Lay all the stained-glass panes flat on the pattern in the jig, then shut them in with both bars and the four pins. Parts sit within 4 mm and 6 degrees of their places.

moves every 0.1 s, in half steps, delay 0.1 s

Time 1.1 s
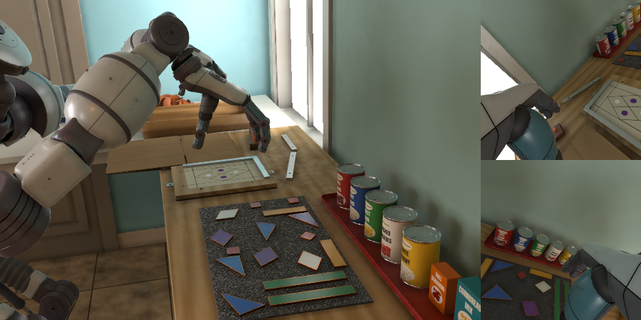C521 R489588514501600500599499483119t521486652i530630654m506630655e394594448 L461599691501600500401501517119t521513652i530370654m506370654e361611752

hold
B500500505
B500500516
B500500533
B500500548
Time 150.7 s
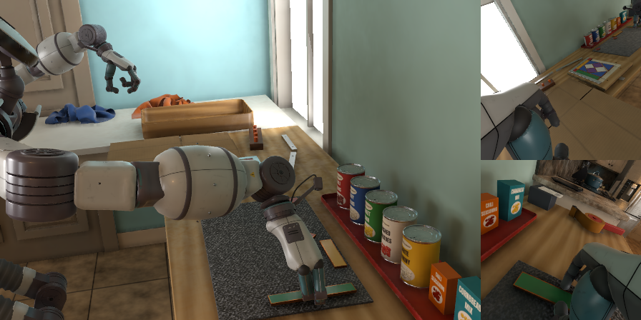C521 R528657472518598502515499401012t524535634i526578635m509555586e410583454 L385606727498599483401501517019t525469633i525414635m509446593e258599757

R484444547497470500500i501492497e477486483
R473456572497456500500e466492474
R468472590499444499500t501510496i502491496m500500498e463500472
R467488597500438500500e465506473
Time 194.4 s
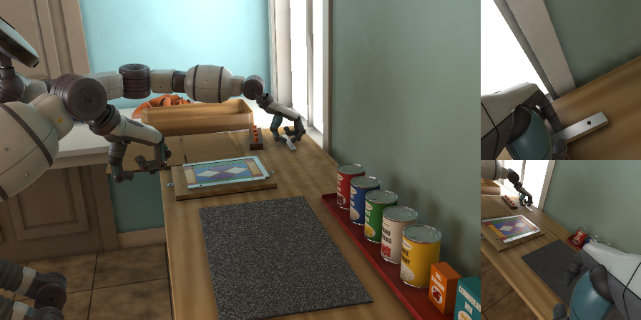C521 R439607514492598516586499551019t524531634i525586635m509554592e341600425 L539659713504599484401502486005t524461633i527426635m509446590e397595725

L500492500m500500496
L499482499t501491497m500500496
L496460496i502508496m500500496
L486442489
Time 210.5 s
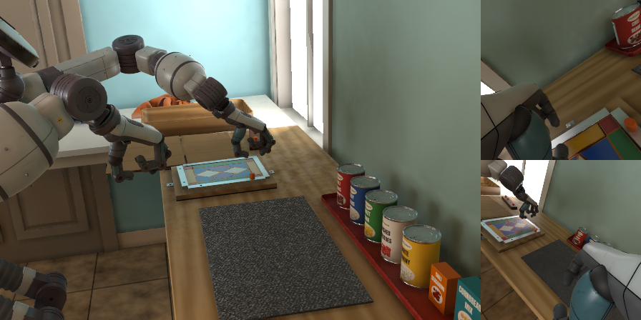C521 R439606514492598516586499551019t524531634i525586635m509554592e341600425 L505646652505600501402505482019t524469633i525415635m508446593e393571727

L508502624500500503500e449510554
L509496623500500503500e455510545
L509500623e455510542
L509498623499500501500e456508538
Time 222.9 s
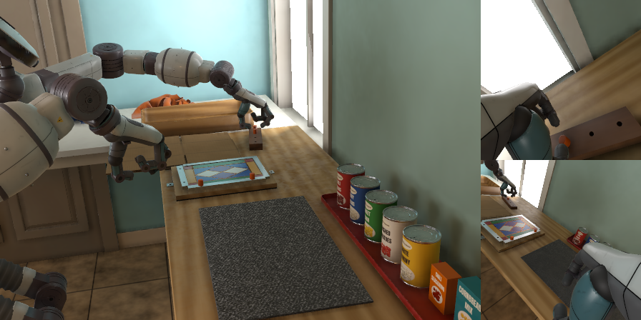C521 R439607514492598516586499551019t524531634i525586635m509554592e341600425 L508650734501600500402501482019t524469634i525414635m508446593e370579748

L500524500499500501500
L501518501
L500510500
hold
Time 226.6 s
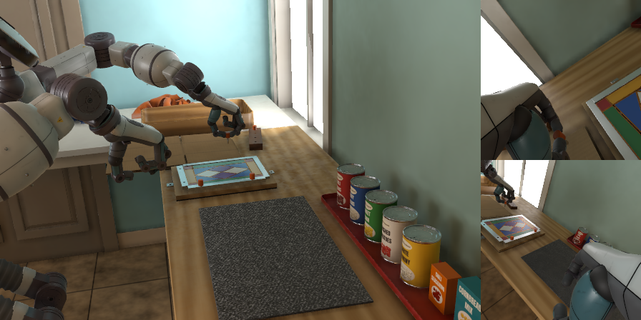C521 R439606514492598516586499551019t524531634i525586635m509554592e341600425 L480640679503600500402503482003t524460633i527429636m509444579e365567749

L442504388e534486475
L444498387500500500500e540482469
L444498387e545486466
L444500387e551482458
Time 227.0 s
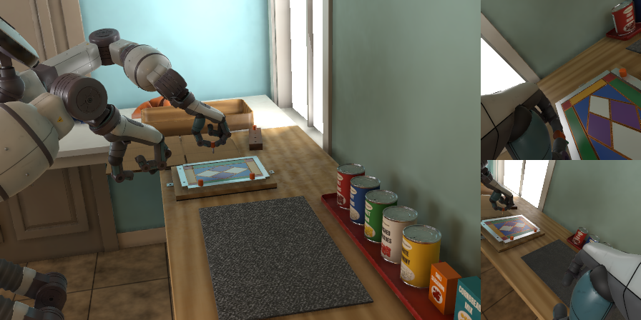C521 R439607514492598516586499551019t524531634i525586635m509554592e341600425 L468641655504600501402504482003t524460633i527429636m509444579e373564743

L444500387500502500500e555480451
L442502388e558484448
L444500389500500500500e562486441
L448504397500500500500e563486435
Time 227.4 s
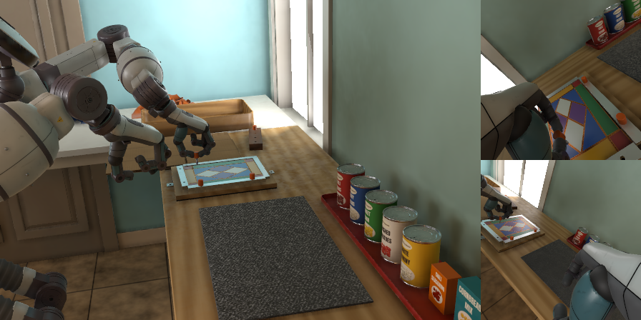C521 R439607514492598516586499551019t524531634i525586635m509554592e341600425 L455641631504600501402504482003t524460633i527429636m509444579e385560731

L458512418e554496441
L471520442500500500500e541504456
L483524469e526508475
L494522489
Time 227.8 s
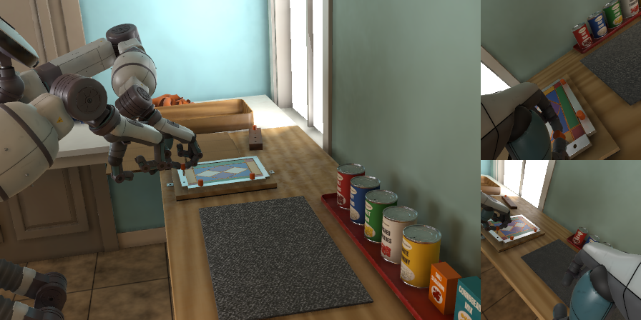C521 R439607513492598516586499551019t524531634i525586635m509554592e341600425 L449645618505600501402505482003t524460633i527429636m509444579e395560722

hold
hold
Li502509495
hold
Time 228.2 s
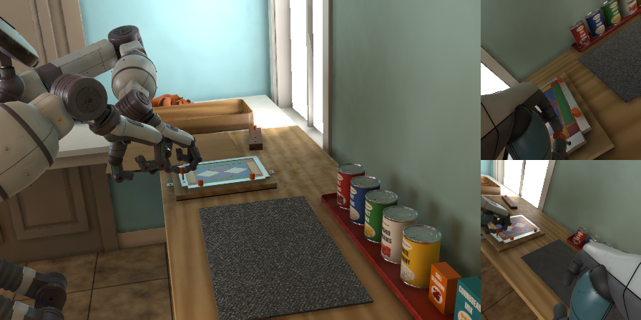C521 R439607514492598516586499551019t524531634i525586635m509554592e341600425 L449646618505600501402505482003t524460633i527429636m509444579e395561721

hold
L501504501
L503506500
L501508499499500499500
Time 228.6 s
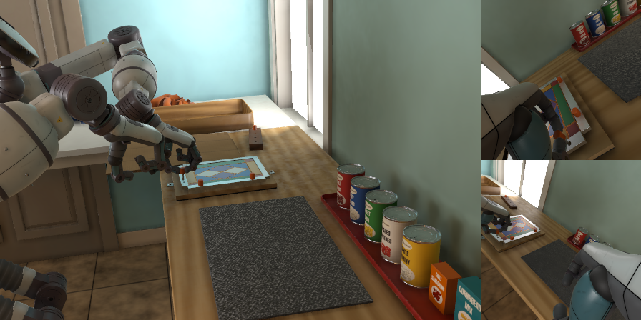C521 R439607514492598516586499551019t524531634i525586635m509554592e341600425 L449647618505600501402505482003t524460633i527429635m509444579e395562721

L501510499
L500512500
L500510500
L497510500
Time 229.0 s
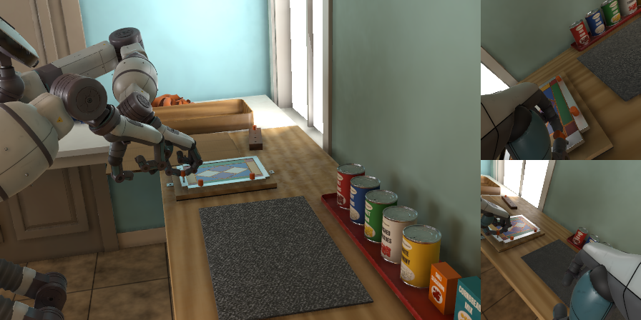C521 R439607514492598516586499551019t524531634i525586635m509554592e341600425 L449649618505600500402505482003t524460633i527429635m509444579e396564721

L496510499
L497510500
L497510500
L499512501
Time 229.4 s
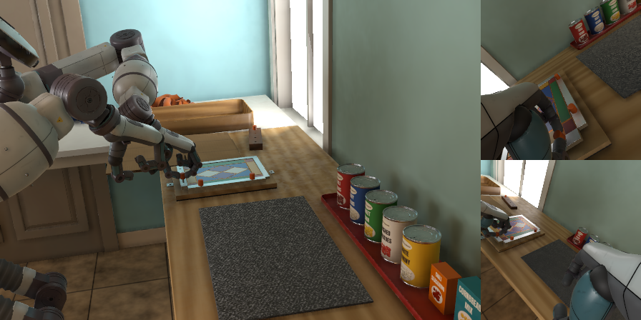C521 R439607514492598516586499551019t524531634i525586635m509554592e341600425 L448651618505600500402505482003t524460633i527429635m509444579e396565721

L500512500
L500510500
L500508500
Le501498496
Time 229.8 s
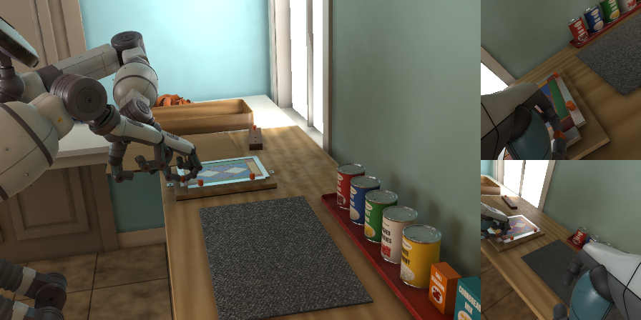C521 R439607514492598516586499551019t524531634i525586635m509554592e341600425 L448653618505600500402505482003t524460633i527429635m509444579e397567721

L500502500
hold
hold
L500502500t501496499i501504498
Lt500500501i500501500
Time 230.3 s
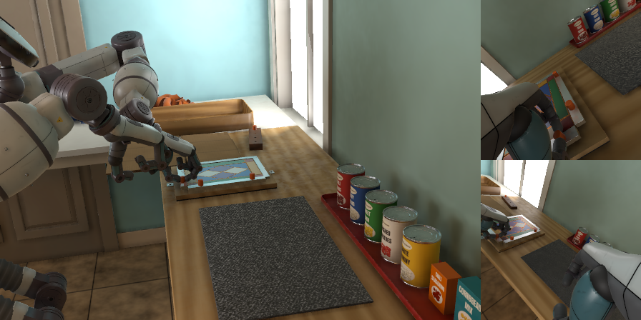C521 R439607514492598516586499551019t524531634i525586635m509554592e341600425 L448653618505600500402505482003t524460633i528429635m509444579e397566721

Lt500501500i500499500
hold
Lt500501499i500499499
L500500500t500501499i500499499
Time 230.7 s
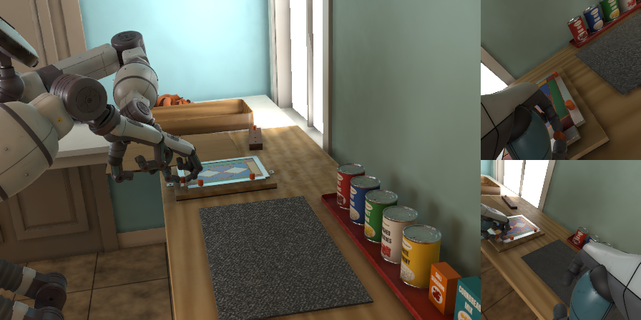C521 R439607514492598516586499551019t524531634i525586635m509554592e341600425 L448653618505600500402505482005t524462633i527428636m509444579e397566721

L500492500t500505500i499495500m500500501
L500482500t500509502i498488500m500501506
L501468504500502500500t500510502i498487500m500500507
L506460511t501505500i499492500m500500507e480472514
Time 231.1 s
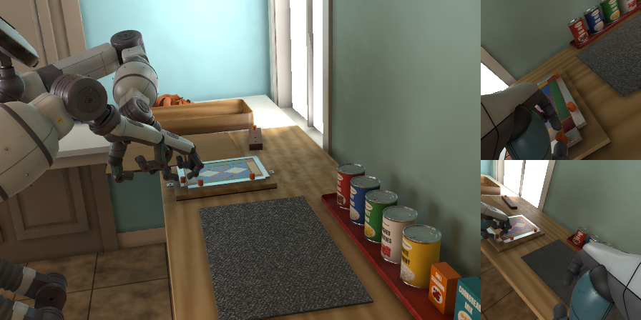C521 R439607514492598516586499551019t524531634i525586635m509554592e341600425 L448650618505600500402505483018t524470634i526417635m509445583e396565722

L518468538500506500500t501500499m500500507e463482534
L531486568501510501500m500501506e446496556
L546498598499514501500m500501505e426510576
L553498613499518501500m500501503e416516580
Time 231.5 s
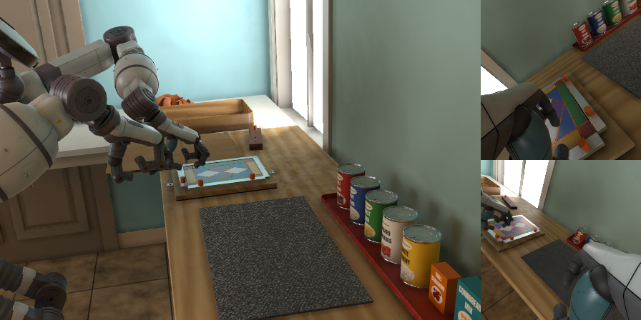C521 R439607513492598516586499551019t524531634i525586635m509554592e341600425 L455646630505600500401505489020t525470633i526415635m509445591e385563732

L555500620499518501500m500500502e415520576
L556500619500518500500e421516565
L556500619500518500500e428518555
L556502619500518500500e436514544
